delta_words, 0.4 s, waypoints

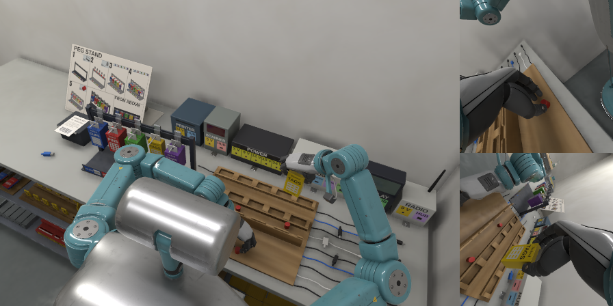R 228 701 633, 15 92 37, -86 -6 50, 47, tips 16 15 125, 21 77 125, 4 78 125. L 66 902 514, 0 100 0, -91 0 41, 18, tips 15 -30 124, 21 -63 125, 4 -64 125. Base. Camera 948, 3 70 72, 100 -5 0

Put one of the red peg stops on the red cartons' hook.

R left 1 near 1 tipaway 0 close 15t501509499i500495499m500497499 L down 20 tipaway 0t500500500i500499500m500499501 B500500500
